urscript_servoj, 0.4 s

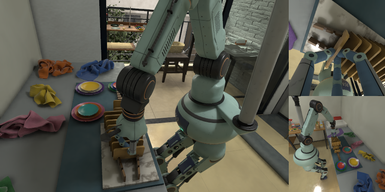R joints -35 23 111 -15 43 137, 354 236 95, 0 -10 -99, -1 -99 10, 2, tips 0 -12 146, 6 4 145, -5 4 146. Torso joints 243. Base. Camera 440 627 548, -24 -81 -53, -97 23 9
servoj([-0.6146, 0.3930, 1.9391, -0.2638, 0.7523, 2.3914])
rq_move(252)
set_thumb([0.000, -0.012, 0.146])
set_index([0.006, 0.004, 0.145])
set_middle([-0.005, 0.004, 0.146])
set_torso([0.243])
set_base([0.000, 0.000, 0.0000])

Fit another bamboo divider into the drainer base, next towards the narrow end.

servoj([-0.5374, 0.3510, 2.0257, -0.1032, 0.6031, 2.1947])
rq_move(248)
set_thumb([0.000, 0.003, 0.138])
set_index([-0.010, -0.006, 0.133])
set_middle([0.012, -0.007, 0.133])
set_base([0.000, 0.000, -0.0002])
